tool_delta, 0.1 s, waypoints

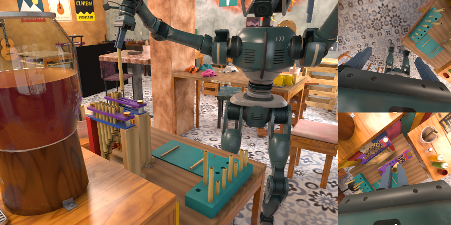R -216 91 1099, -31 93 -18, -49 0 87, 14. L 494 3 823, 0 100 0, -96 0 29, 110. Base. Camera 615, -1 34 94, 100 2 0

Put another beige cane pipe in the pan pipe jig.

R485500540500500499496 L500500500 B500499501
